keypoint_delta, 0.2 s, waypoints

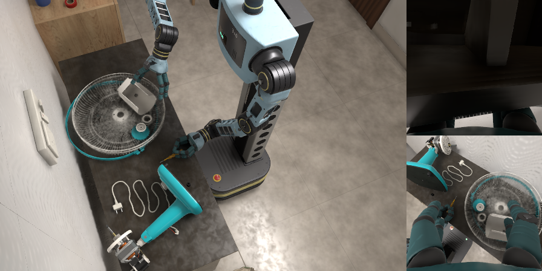R -159 1164 825, -31 81 -50, -85 0 53, 112, tips 19 -66 131, 19 66 131, -19 66 131, -19 -66 131. L -58 1458 690, -84 6 -54, 54 0 -84, 7, tips 18 11 131, 19 -12 131, -19 -5 130, -19 5 130. Camera 2234, 4 88 47, 100 -4 0

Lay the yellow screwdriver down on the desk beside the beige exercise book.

R500500500t500500500i500500501m500500501r500500500 L500500500496500506504500494t500499500i500503499m500502499r500498499
